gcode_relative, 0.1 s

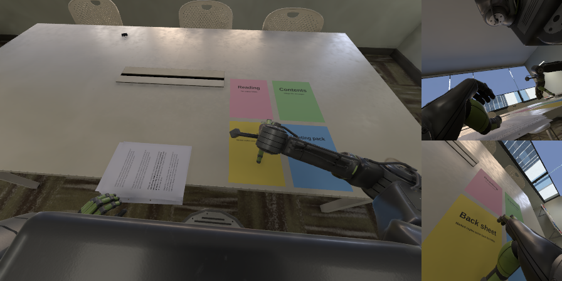R 425 -173 792, 0 -14 -99, 97 -23 3, 96, tips 15 -36 106, 21 129 107, 4 131 108, -13 131 105, -31 125 83. L 148 289 814, 72 -64 -26, -34 0 -94, 39, tips 15 -20 124, 21 -74 125, 4 -74 125, -12 -75 122, -27 -77 109. Base. Head 5 58. Camera 89 2 1325, 53 5 -84, 8 -100 0

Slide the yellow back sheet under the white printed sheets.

T1 G91 G1 X-0.4 Y0.4 Z0.3
T2 G91 G1 X-0.1 Y0.4 Z-0.1
M100 (base) 0.5 -5.7 0.0
